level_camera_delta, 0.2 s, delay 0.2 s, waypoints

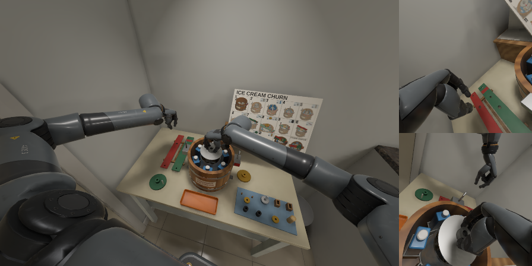R 62 518 452, -1 100 1, -78 -2 63, 23, tips 18 26 124, 25 66 125, 6 66 124, -14 43 56. L -157 484 594, 1 100 1, -38 1 -93, 4, tips 16 -32 124, 25 -61 125, 6 -44 75, -13 -40 66. Base. Camera 745, 0 67 74, 100 0 0

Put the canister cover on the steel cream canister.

R500510500499501500486t503523493i499487496m500490496r500500500 L501500500500500500501t500500500i500499500m500500500r500500500 B500500500
